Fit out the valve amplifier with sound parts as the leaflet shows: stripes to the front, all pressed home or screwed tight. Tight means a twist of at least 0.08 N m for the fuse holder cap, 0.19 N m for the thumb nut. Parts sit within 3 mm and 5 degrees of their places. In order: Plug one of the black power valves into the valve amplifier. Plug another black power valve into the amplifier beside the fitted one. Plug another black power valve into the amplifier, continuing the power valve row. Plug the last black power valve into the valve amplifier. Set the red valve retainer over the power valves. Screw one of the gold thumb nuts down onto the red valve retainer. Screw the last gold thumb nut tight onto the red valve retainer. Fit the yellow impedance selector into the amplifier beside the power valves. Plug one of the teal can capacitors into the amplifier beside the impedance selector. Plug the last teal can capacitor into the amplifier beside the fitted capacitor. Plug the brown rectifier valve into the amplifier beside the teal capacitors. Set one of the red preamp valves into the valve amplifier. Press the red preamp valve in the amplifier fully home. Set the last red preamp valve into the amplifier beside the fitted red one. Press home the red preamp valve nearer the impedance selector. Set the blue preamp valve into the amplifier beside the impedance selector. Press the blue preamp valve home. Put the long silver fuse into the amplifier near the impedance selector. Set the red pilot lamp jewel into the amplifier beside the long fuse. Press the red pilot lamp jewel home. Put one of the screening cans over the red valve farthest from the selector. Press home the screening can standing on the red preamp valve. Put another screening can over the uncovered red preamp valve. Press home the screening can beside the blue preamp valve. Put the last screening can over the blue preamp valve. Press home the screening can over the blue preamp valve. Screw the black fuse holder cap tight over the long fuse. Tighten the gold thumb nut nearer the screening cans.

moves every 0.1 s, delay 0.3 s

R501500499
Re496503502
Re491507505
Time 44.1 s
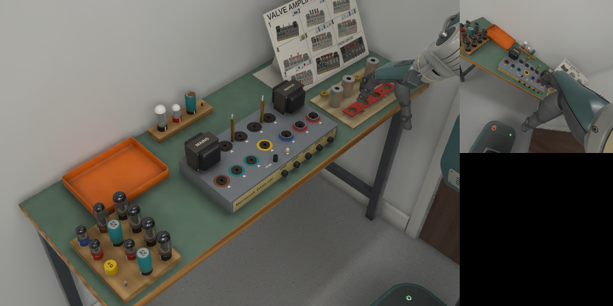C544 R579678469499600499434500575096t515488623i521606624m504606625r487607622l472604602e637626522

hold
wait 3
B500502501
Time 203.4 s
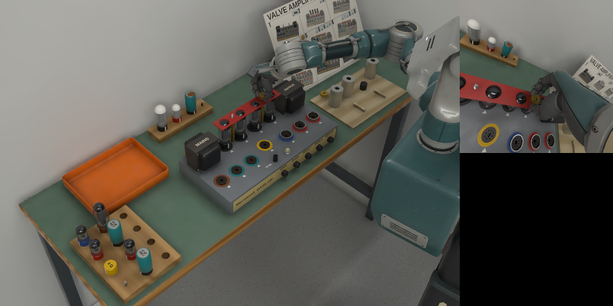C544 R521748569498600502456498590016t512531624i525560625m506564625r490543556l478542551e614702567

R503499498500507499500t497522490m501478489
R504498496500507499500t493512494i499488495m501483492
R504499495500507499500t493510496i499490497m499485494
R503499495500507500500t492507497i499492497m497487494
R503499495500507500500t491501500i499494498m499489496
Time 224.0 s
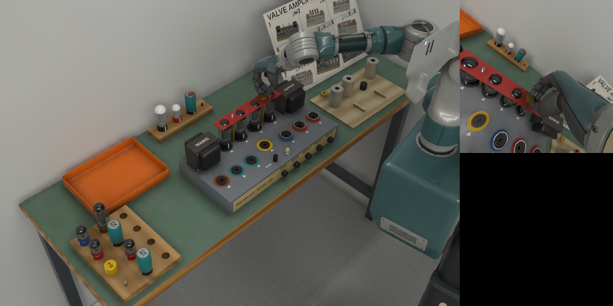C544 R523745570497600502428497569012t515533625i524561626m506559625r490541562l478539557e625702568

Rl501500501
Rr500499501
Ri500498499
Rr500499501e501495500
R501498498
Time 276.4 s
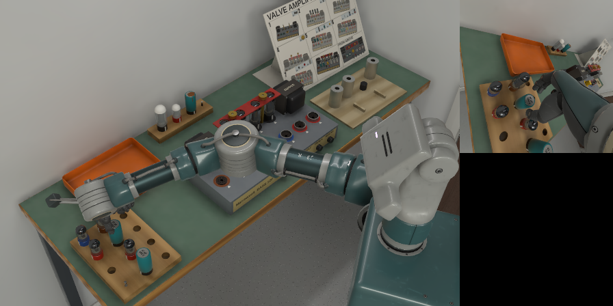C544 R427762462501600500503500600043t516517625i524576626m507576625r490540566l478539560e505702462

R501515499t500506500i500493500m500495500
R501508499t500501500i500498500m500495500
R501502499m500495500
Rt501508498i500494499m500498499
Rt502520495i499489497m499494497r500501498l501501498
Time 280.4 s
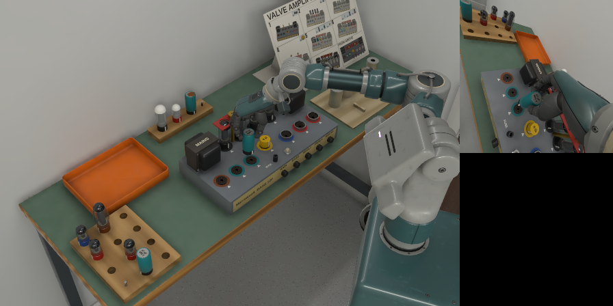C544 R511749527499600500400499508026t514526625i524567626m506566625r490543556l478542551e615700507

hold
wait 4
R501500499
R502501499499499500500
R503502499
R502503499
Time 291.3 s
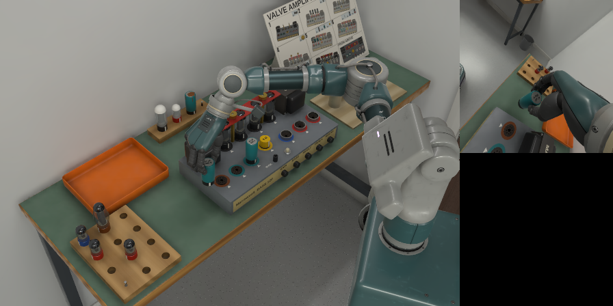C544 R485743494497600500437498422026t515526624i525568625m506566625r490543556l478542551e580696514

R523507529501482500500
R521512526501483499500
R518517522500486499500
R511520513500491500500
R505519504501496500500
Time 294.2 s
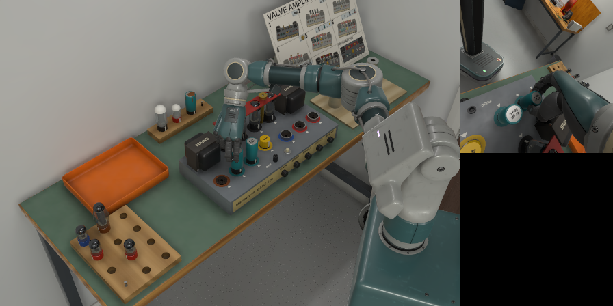C544 R502758518500600499478499403026t515526624i523568625m505566625r490543556l478542551e578700514

R500511499
R500515499
R501519499t503534487i499483495m500485494
R501519499
hold
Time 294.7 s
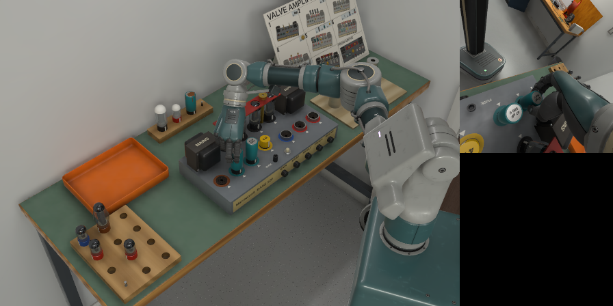C544 R502759518499600499480499402026t515526624i523568625m505565625r490543556l478542551e577700514

hold
hold
R501505499t501518495i499492498m500493498
R501498499t500501500i500499500m500499500
R501497499t500499500i500501500m500501500
R501495499t500498500i500501500m500501500
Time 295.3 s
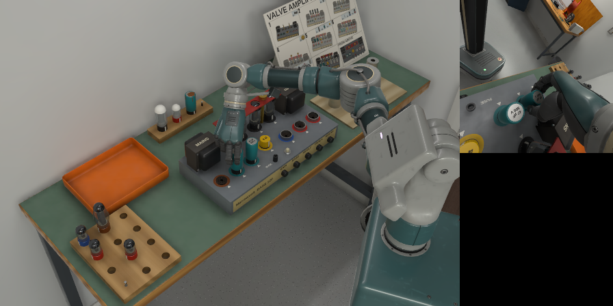C544 R502761518499600499480499402026t516525624i524567625m505564624r490543556l478542551e577701514

R501490498t499498500i499501500m500502500
R501485498t500498500i500502500m500502500
R500479498501501500500t499493500i499508500m500508500r500499502l501498502
R496474496501503500500t499495500r500498506l501498503
R486472491500512500500i500504500m501506501l501498506
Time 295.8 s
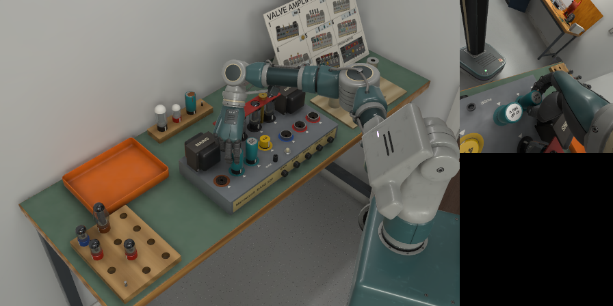C544 R502760518500600499480499402031t517522625i524570625m505567624r490543556l478542551e577700514

R475474486500520500500m501503501r500499503l500499505
R468480482500525500500r500500502l500499503e496493499
R464485480501528500500t500501500r500500502l500500502e495493500
R463489479501529500500l500500502e495494499
R464492479501529500500r500500502
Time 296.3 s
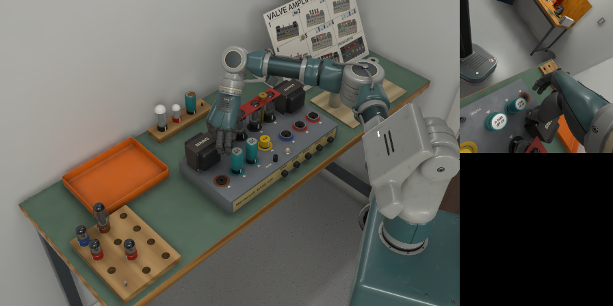C544 R496746515500600500464500407044t515517625i524577625m506575625r490541562l479539556e578697514

R464494480501529501500r500500502
R464496480501529501500
R464497480501530501500
R464498480501530500500r500500501
R464499480501529500500
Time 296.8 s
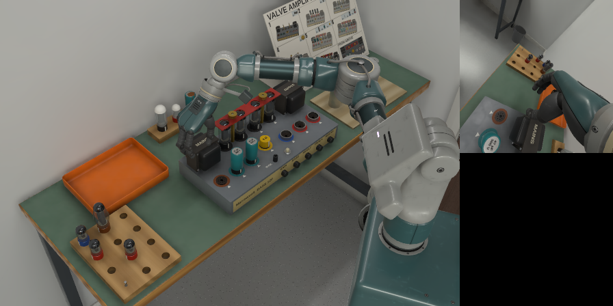C544 R476740504500600501422501438044t515517625i524577625m506576625r490540565l478539559e574694513

R463500481501529501500e469485492
R464501481501529501500e464484489
R464501480502529500500e461488486
R464503480502530500500e456492482
R464505480501530501500e454493478
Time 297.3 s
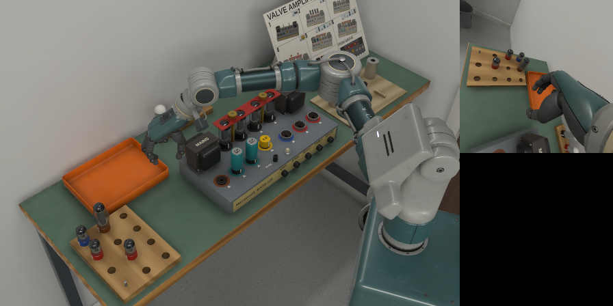C544 R458740495501600501402501482044t515518625i524577625m506576625r490540566l478539559e561689510

R464506481501530501500
R464507481501529500500
R464509480501529500500
R464512481501529500500
R467517482501527500500
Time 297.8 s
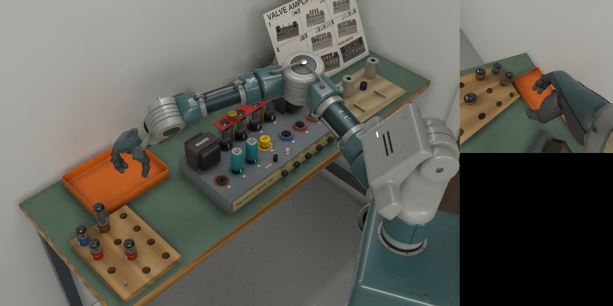C544 R439741485501600502406500535044t515518625i524577625m506576625r490540566l478539559e538683499

R471522484501524501500e457517451
R482523489501516501500e472516464
R493520494501507501500
R500512499
hold
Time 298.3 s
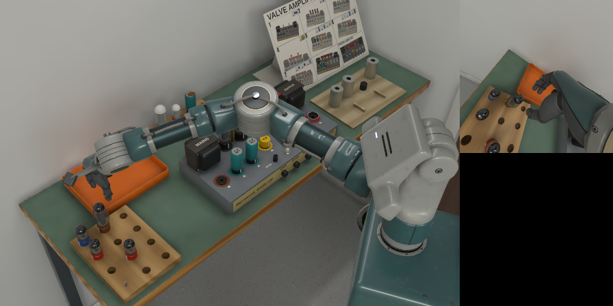C544 R419748475502600501436501577044t516518625i524577625m506576625r490540566l478539559e512688475

hold
R501500498
hold
hold
hold
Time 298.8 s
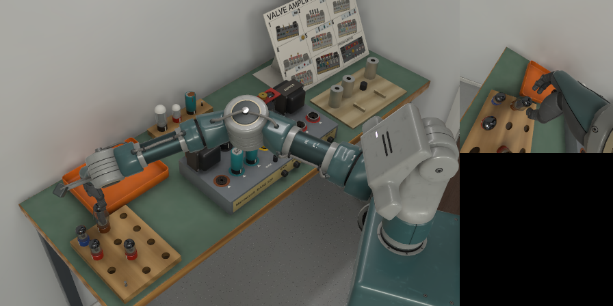C544 R416756473502600502445499584044t515518625i524577625m506576625r490540566l478539559e510692471

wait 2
R501506498t499505500i500495500m500495500
R501513497499500501500
R501517497t500505500i500495500m500495500
R501515498t500505500i500495500m500495500
R501509498t500505500i500495500m500495500
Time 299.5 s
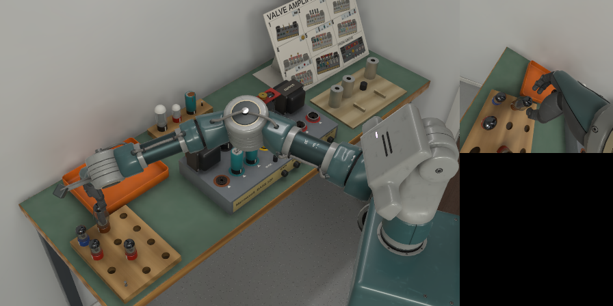C544 R416757473502600502445499583042t515518625i524576625m506575625r490540566l478539559e509692471

R501502499500500501500t500505500i500495500m500495500
Rt500505500i500495500m500495500
Rt500500499i499500500m500495500
Rt500506499i499498500m500497499
Rt501517495i499493498m500494497r500500498l501500498
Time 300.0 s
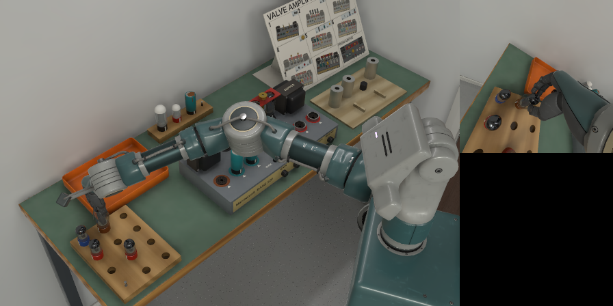C544 R416763472500600501445500583026t515526625i524568625m506567625r490540566l478539559e509696471

Rt503527491i499488496m499490495r500500497
Rt502521494i499490497m499491496l501501497
R501498498t503523492i498488496m499488495r500500497
R501490498t503525491i498486496m500487494r500500497l500500498
R502480499t503527491l500500498
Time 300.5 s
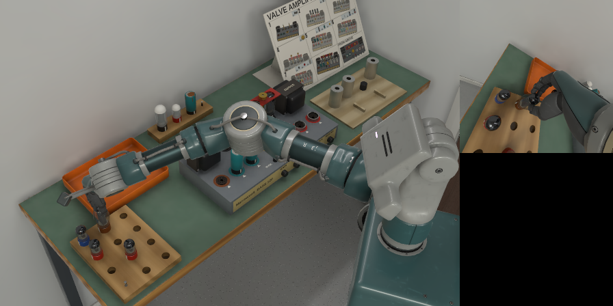C544 R416763472500600501445500583023t515528624i524566626m506565626r490540565l479539558e509696471

R509471503500496500500t503527490i498485495m500486494r500500497l500500498e509482512
R518468507500490500500t503529489i497484495m500485494l500501498
R525471511500486500500t504532487i497482494m499484493r500500497l500501498
R530477512500484500500t504534486i496482494m499483492l500501498
R531482511500482500500r499501498l500501498
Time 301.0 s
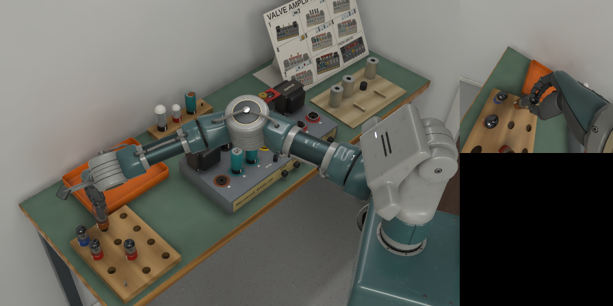C544 R416758472500600501444500583021t515529624i525566625m506565625r491540561l479540555e511691474

R531485511500482500500
R531487512500482499500
R532488512500482499500t505533486i498481493m500483492r500501499e538495525
R532490512499482500500
R531491512499482500500
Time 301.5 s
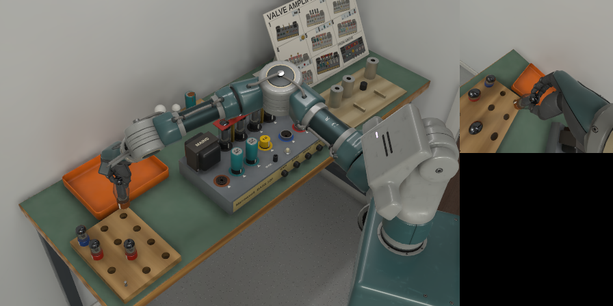C544 R432744480499600501421499561021t515530624i524566625m505564625r490541557l478541551e530684493

R531492512500482500500
R531493512500482500500r500501499
R531494512500482500500
R531495512500482500500
R531495512500482500500
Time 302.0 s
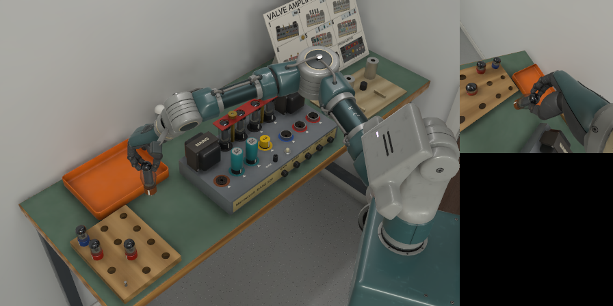C544 R447740487499600501406499535020t515530624i525566625m505564625r490542556l478542551e551684506

R531496512500482500500
R531498512500482500500
R531499512500482500500
R531500512500482500500
R531502512500482499500
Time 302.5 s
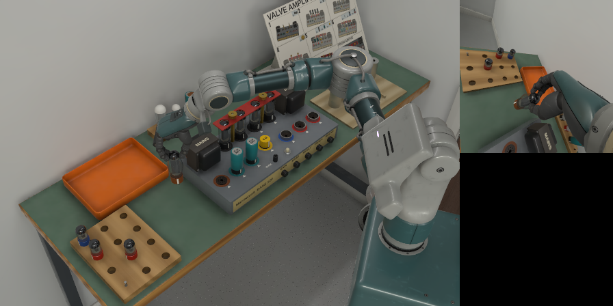C544 R465737495498600501400498498020t515530624i525566625m505564625r490543556l478542551e571688512

R531504513500482499500
R531507512500482500500
R528512511500483500500
R524517509500486500500
R515519505500491500500
